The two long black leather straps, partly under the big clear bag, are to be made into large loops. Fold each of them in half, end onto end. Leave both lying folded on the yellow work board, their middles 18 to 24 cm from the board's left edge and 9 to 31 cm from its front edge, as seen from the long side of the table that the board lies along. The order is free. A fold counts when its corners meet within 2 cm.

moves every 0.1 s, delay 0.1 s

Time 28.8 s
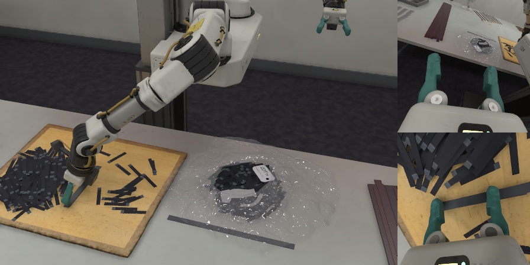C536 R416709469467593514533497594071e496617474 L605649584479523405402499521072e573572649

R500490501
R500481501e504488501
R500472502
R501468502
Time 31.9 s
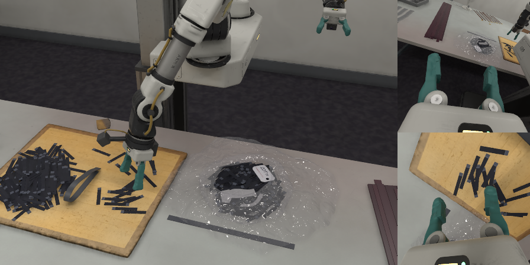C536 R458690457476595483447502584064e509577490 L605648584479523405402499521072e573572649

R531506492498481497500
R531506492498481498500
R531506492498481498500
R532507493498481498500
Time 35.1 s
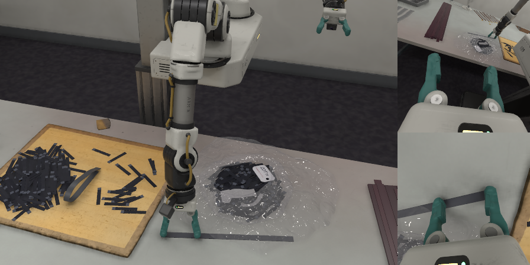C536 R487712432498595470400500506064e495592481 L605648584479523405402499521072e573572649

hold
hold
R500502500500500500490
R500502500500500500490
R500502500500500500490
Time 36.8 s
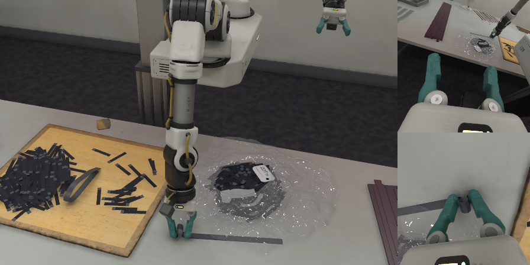C536 R487712432498595470400500507012e494592481 L605648584479523405402499521072e573572649

R500502501500500500495
hold
R499502501500500500500
hold
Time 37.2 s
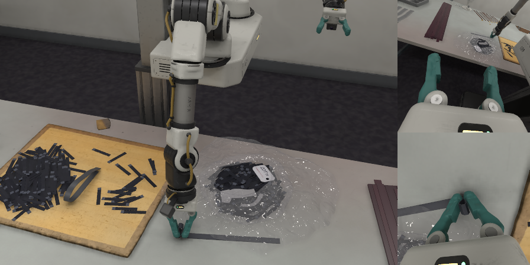C536 R487712432498595470400500506002e495592481 L605648584479523405402499521072e573572649

hold
R492496502
R485489502
R479481502
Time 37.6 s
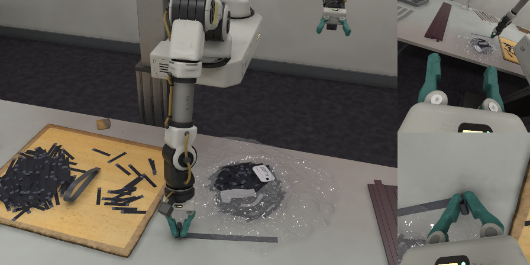C536 R485711432498595470400500506002e494591482 L605648584479523405402499521072e573572649

R477474503500501500500
R477470504500502500500
R478468503500502500500
R478462502501504500500
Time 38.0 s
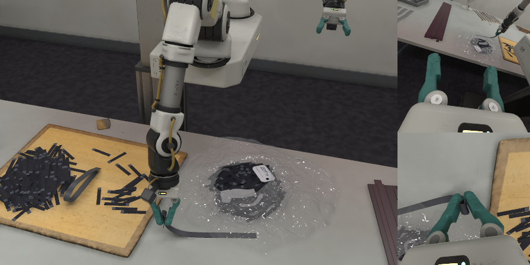C536 R476700433498595469400500508002e494585485 L605648584479523405402499521072e573572649

R479456502501506500500
R481451502500507500500
R482448502500508500500e515477519
R482446502501509500500e514479520
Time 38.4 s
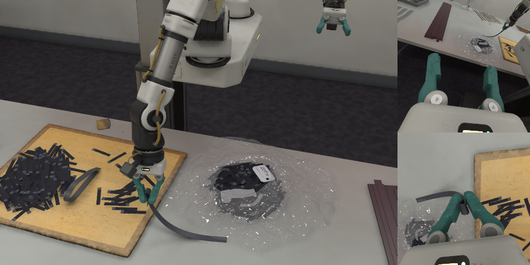C536 R467680434495595470402501517002e501574494 L605648584479523405402499521072e573572649

R481446501501509500500
R481446502500510500500
R482448504500511501500
R483455511500514500500
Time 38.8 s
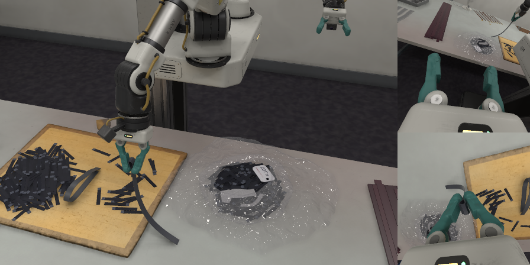C536 R461661434492595470404501529002e504568500 L605648584479523405402499521072e573572649

R484464518500517500500e514490515
R487477525500519499500e519494511
R491488527500519499500e520496508
R492495529500520500500e517497508
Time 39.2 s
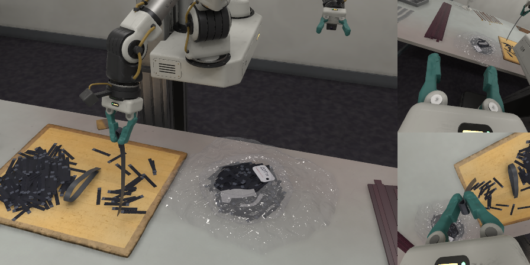C536 R455648442486595472414502550002e509563507 L605648584479523405402499521072e573572649

R492497530500520500500e517498508
R493497530500520500500e518500506
R493497530500520499500e520502503
R493498530500521499500
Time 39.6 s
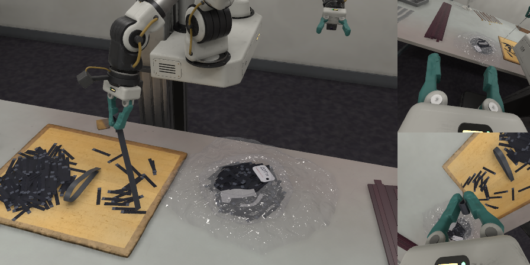C536 R452646455479595477433503574002e518562511 L605648584479523405402499521072e573572649

R493498530500521500500
R493498530500520500500
R493497531500520499500
R493498531500521499500
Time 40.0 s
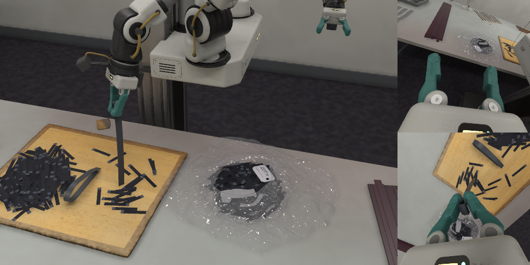C536 R449646467474595483456504590002e523563513 L605648584479523405402499521072e573572649

R492498531500521500500
R490498530500520500500
R489499530499520500500
R486500529499520500500
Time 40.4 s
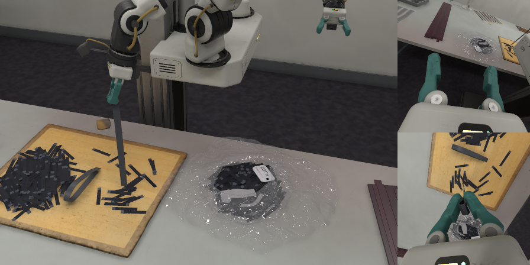C536 R446645478471595489480505598002e527564512 L605648584479523405402499521072e573572649

R484501528500520500500
R482502527500520500500e494505488
R481502526500520500500e490504488
R481502524500519500500
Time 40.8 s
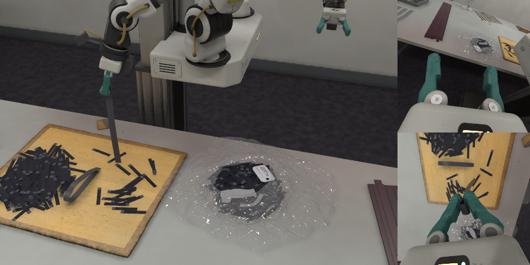C536 R440646489469595496508506599002e527566508 L605648584479523405402499521072e573572649

R483502521500517500500
R487501516500513501500
R491501511499508501500
R496500506500504500500
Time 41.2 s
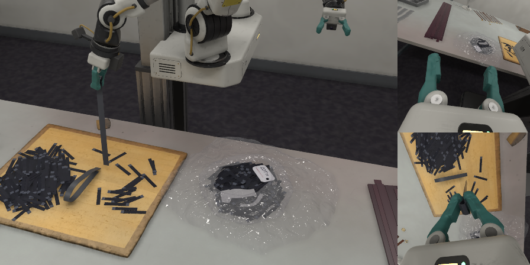C536 R434646497469595503529507595002e522568503 L605648584479523405402499521072e573572649

hold
hold
hold
R499504497499500499500
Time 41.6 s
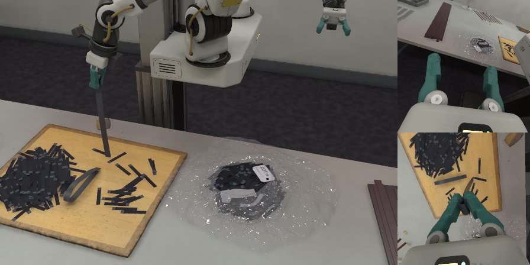C536 R433647498469595503531507595002e522568502 L605648584479523405402499521072e573572649

R497509493
R496511489499500499500
R495511486499500499500
R494512481
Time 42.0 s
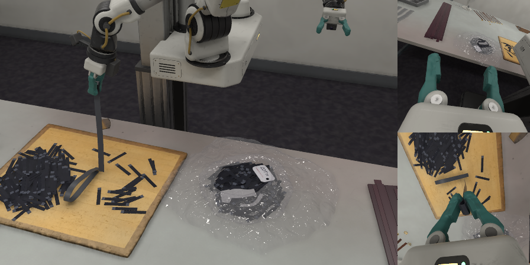C536 R432650494471596503531507595002e519569501 L605648584479523405402499521072e573572649

R492513476
R491514473498500500500
R491516472e487510487
R490518471498499501500e486512486
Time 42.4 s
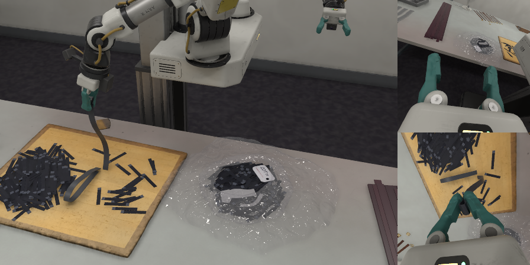C536 R429656484472596502532508594002e515573495 L605648584479523405402499521072e573572649

R490519470498499501500
R489523468498500501500
R489527466497500501500
R489529465
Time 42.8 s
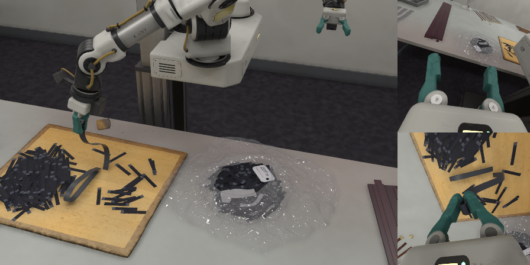C536 R424667470471596500532510594002e507582486 L605648584479523405402499521072e573572649

R489528466497500501500
R490527468497500501500
R491523472
R493517479498499501500
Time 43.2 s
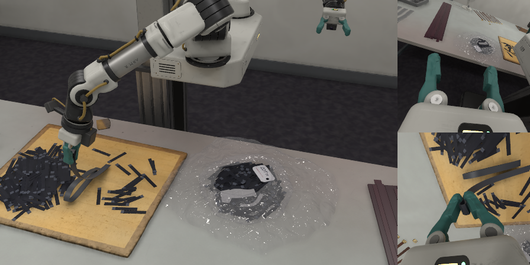C536 R420678457470595498532512594002e502593480 L605648584479523405402499521072e573572649

R495511486498499501500
R497505493
hold
hold
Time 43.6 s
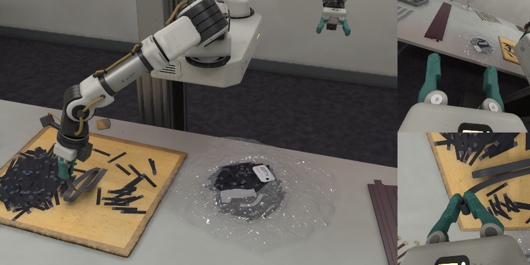C536 R418682453470595496531514594002e500597478 L605648584479523405402499521072e573572649

hold
hold
hold
R500498501
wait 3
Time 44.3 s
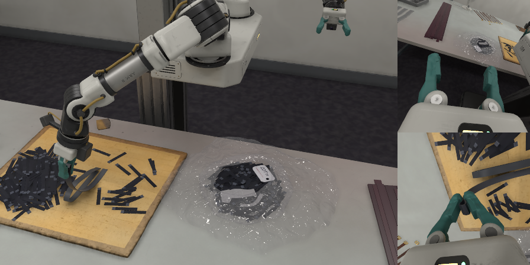C536 R418681453469595496531514594002e500597479 L605648584479523405402499521072e573572649

R502505510500499500500
R504511519500498500500e497491504
R506517526501498500500
R508521529502498499500
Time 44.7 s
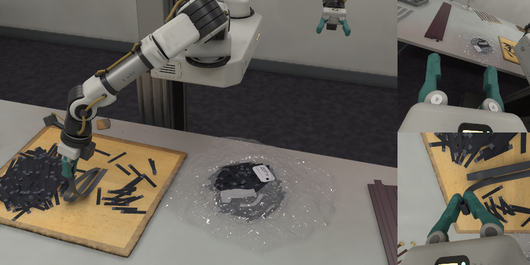C536 R420684458469595496529514595002e500595479 L605648584479523405402499521072e573572649

R508524530503499499500
R508525528504500499500
R507524525504500499500
R507524523505500498500
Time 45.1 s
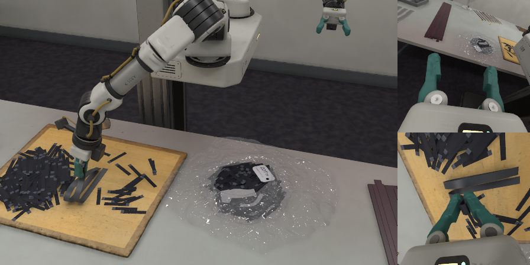C536 R423695469471596500528509595002e498595480 L605648584479523405402499521072e573572649

R506523520505500498500
R504521516504500499500
R504518513503500499500
R503515510503500499500
